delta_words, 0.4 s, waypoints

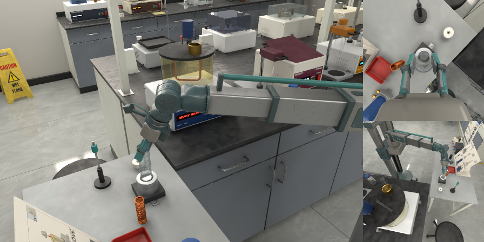R -140 540 722, -41 90 15, 35 0 94, 37. Base. Camera 713, -2 51 86, 100 4 0

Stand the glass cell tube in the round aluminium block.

R right 1 down 31 close 8 B500500500
